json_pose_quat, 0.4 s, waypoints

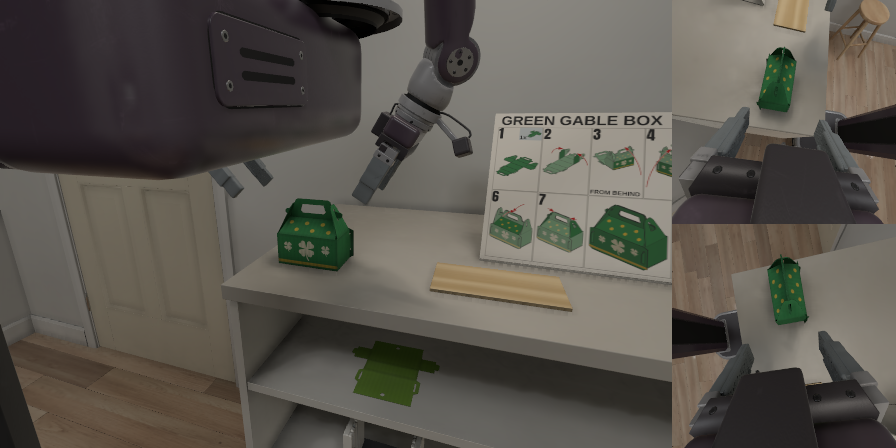R 407 -146 157, 1 51 -86, 100 -1 1, 94. L 410 92 150, -1 -67 -74, -100 1 0, 94. Base. Camera -196 -304 290, 89 33 -30, 34 -94 -2
{"right": {"position": [0.407, -0.146, 0.157], "rotation": [0.182, -0.687, -0.678, -0.190], "gripper": 0.094}, "left": {"position": [0.410, 0.092, 0.150], "rotation": [0.257, 0.657, -0.662, 0.253], "gripper": 0.094}, "base": [0.000, 0.000, 0.000]}

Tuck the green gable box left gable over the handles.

{"right": {"position": [0.405, -0.153, 0.164], "rotation": [0.184, -0.686, -0.679, -0.187]}, "left": {"position": [0.408, 0.099, 0.159], "rotation": [0.258, 0.656, -0.664, 0.251]}}
